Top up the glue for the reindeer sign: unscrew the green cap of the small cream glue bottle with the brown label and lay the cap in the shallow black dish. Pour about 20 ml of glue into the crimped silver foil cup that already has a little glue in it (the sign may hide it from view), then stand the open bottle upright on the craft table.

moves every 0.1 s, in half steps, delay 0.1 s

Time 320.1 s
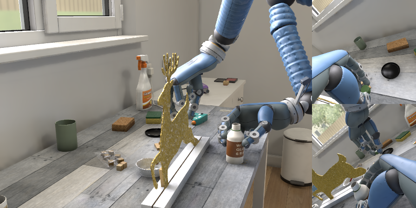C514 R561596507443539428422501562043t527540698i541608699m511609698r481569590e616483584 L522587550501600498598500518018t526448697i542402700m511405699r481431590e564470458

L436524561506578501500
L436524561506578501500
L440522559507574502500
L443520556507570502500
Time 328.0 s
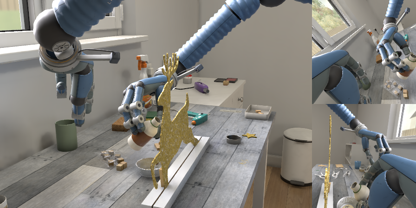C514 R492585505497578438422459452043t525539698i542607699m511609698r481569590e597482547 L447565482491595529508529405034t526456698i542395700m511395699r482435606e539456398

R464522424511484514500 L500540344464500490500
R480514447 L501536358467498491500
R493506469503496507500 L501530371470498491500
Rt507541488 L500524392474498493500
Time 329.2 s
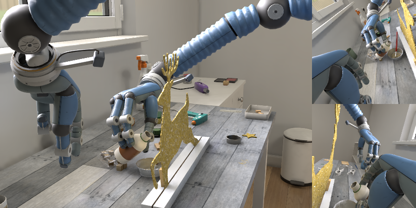C514 R484591492497583444432457440043t527538698i542607699m511608698r481569590e596499537 L448577439500600500511500401034t526456698i542395700m511395699r482435606e539456392

R510490500505496509500
R509488498508492517500
R507488497513488526500 L504496502
R507490497518486532500
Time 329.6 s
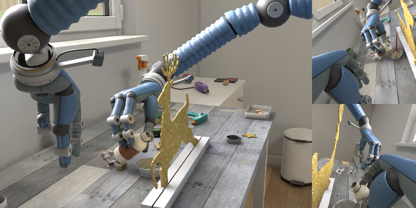C514 R483591492495584445436455438043t527538698i542607699m511608698r481569590e596498537 L448577439500600500511500401034t526456698i542395700m511395699r482435606e539456393

R508494494520482538500
R508500494521480539500
R508502491521480539500
R508504491522480536500
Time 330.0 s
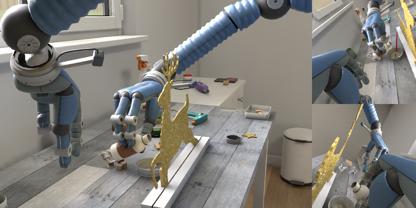C514 R483591491482586453451451428043t527538698i542607699m511608698r481569590e595492536 L448577440500600500511500401034t526456698i542395700m511395699r482435606e538456393

R509500492519484533500
R508498494515486529500
R509496495512488524500e501520504
R507496497508490519500t503545486i498478494m499482494
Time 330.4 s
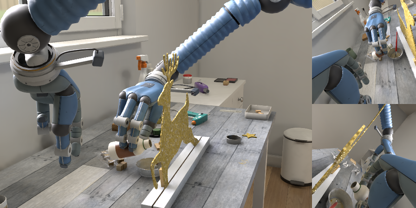C514 R482592490471587459465451420043t527538698i542607699m511608698r481569590e595487535 L448577440500600500511500401034t526456698i542395700m511395699r482435606e538456393

hold
hold
hold
hold
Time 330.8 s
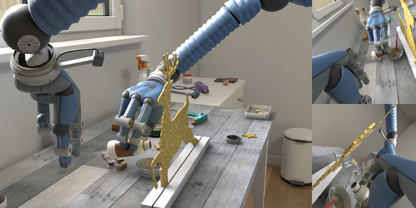C514 R482592490465585461473451417043t526539698i542607699m511608699r481569590e595486536 L448577440500600500511500401034t526456698i542395700m511395699r482435606e539456393

hold
hold
hold
hold
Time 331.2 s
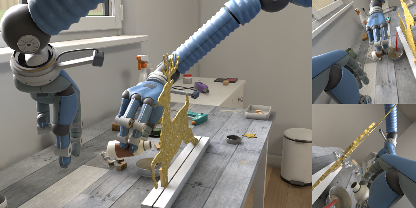C514 R482593490466585461473451417043t526539698i542607699m511608699r481569590e595486536 L448577440500600500511500401034t526456698i542395700m511395699r482435606e539456393

R507494499503496507500
R509494498506494513500
R509494495505494516500
R509494498503496510500
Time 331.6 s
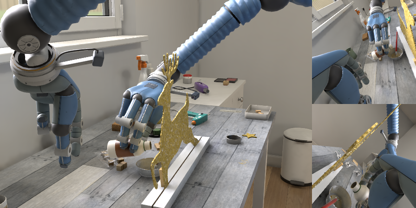C514 R482592490463585461477451416043t526539698i542607699m511608699r481569590e595486536 L448577440500600500511500401034t526456698i542395700m511395699r482435606e539456393

hold
hold
hold
hold
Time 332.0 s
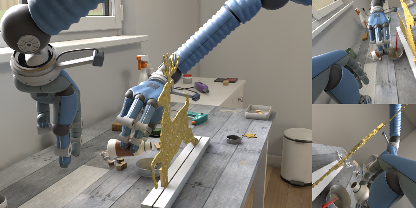C514 R483592489461584462479451415043t526539698i542607699m511608699r481569590e595484536 L448577440500600500511500401034t526456698i542395700m511395699r482435606e539456393

hold
hold
hold
hold
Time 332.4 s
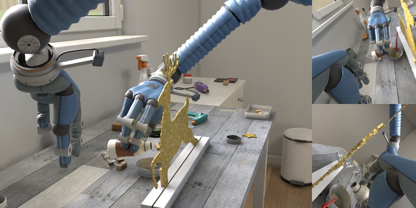C514 R483592489461584462479451415043t526539698i542607699m511608699r481569590e595485536 L448577440500600500511500401034t526456698i542395700m511395699r482435606e539456393

R507494499502498506500
R506494498504496512500
hold
hold
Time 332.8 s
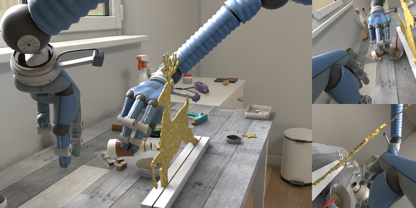C514 R483592489459583462482452414043t526539698i542607699m511608699r481569590e595484536 L448577440500600500511500401034t526456698i542395700m511395699r482435606e539456393

R506492501500498503500
hold
hold
hold
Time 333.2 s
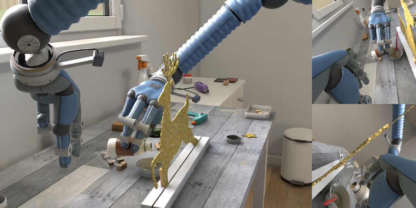C514 R483592489458582462484452414043t526539698i542607699m511608699r481569590e595484536 L448577440500600500511500401034t526456698i542395700m511395699r482435606e539456393

hold
hold
hold
R506496501503500503500
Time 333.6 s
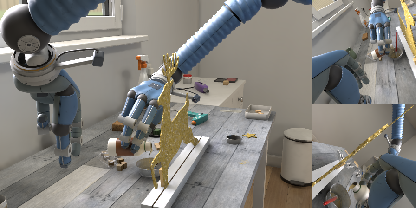C514 R483592489458582462484452414043t526539698i542607699m511608699r481569590e595484536 L448577440500600500511500401034t526456698i542395700m511395699r482435606e539456393

R506496501502498506500
hold
hold
hold
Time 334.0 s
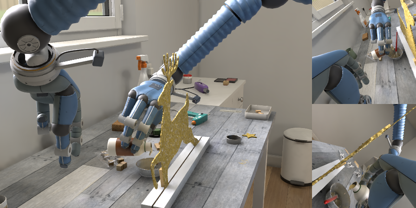C514 R483592489457582462485452413043t526539698i542607699m511608699r481569590e595483536 L448577440500600500511500401034t526456698i542395700m511395699r482435606e539456393

hold
hold
hold
hold
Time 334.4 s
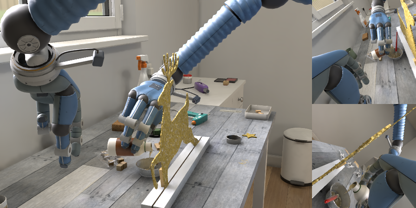C514 R483592489456582462486452413043t526539698i542607699m511608699r481569590e595484536 L448577440500600500511500401034t526456698i542395700m511395699r482435606e539456393

hold
hold
hold
hold
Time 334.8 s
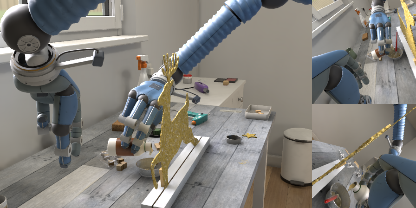C514 R483592489456582462486452413043t526539698i542607699m511608699r481569590e595484536 L448577440500600500511500401034t526456698i542395700m511395699r482435606e539456393

hold
hold
hold
R503494503497504490500
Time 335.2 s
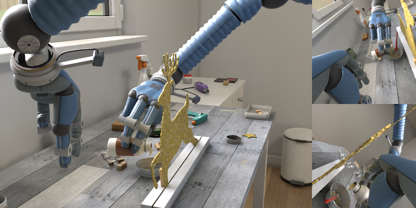C514 R483592489456582462486452413043t526539698i542607699m511608699r481569590e595484536 L448577440500600500511500401034t526456698i542395700m511395699r482435606e539456393

R501494504493508482500
R499496506491512476500
R501496504491510479500
R504498505494508487500
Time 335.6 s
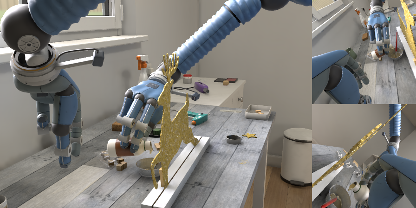C514 R483592489462584461480451415043t526539698i542607699m511608699r481569590e595485536 L448577440500600500511500401034t526456698i542395700m511395699r482435606e539456393

R505496503
hold
hold
hold
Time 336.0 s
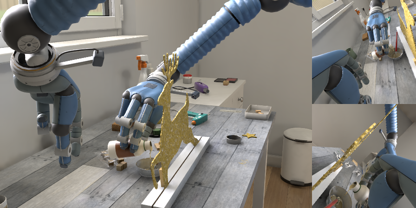C514 R483592490466585460474451417043t526539698i542607699m511608699r481569590e595486536 L448577440500600500511500401034t526456698i542395700m511395699r482435606e539456393

hold
hold
hold
hold
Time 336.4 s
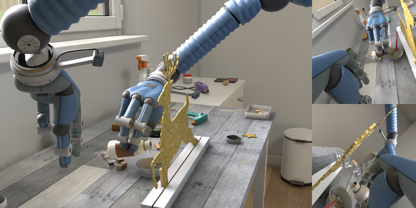C514 R482592490465585461474451417043t526539698i542607699m511608699r481569590e595486536 L448577440500600500511500401034t526456698i542395700m511395699r482435606e539456393

hold
hold
R507494499503496507500
R509494498505492516500
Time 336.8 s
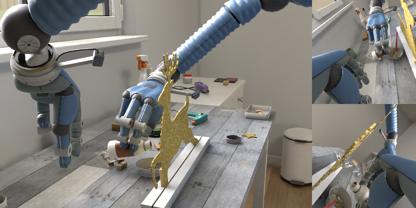C514 R483592490465585461474451417043t526539698i542607699m511608699r481569590e595486536 L448577440500600500511500401034t526456698i542395700m511395699r482435606e539456393

R509494495508490522500
R509494495508490522500
R507494497505492516500
R507492499504494512500
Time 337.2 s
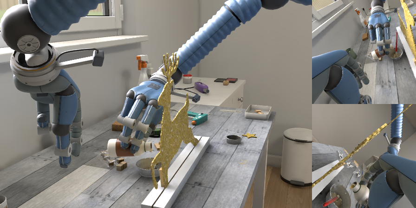C514 R483592489458583462483452414043t526539698i542607699m511608699r481569590e595484536 L448577440500600500511500401034t526456698i542395700m511395699r482435606e539456393

R507492499
hold
hold
hold
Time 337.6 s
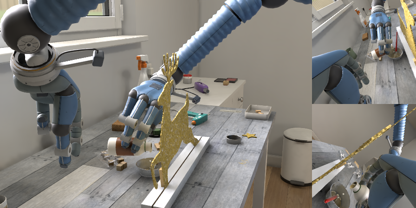C514 R483592489456581462486452413043t526539698i542607699m511608699r481569590e595483536 L448577440500600500511500401034t526456698i542395700m511395699r482435606e539456393

hold
R506496501501500502500
hold
R506496501500500503500
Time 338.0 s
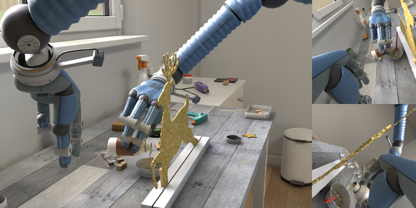C514 R483592489456581462487452413043t526539698i542607699m511608699r481569590e595483536 L448577440500600500511500401034t526456698i542395700m511395699r482435606e539456393

hold
hold
R506494501500500503500
hold
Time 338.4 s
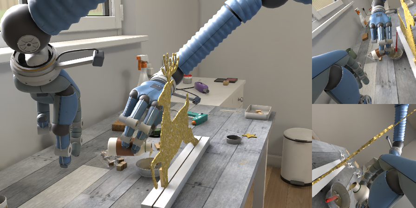C514 R483592489455581462487452413043t526539698i542607699m511608699r481569590e595483536 L448577440500600500511500401034t526456698i542395700m511395699r482435606e539456393

hold
hold
hold
R504496502501498502500
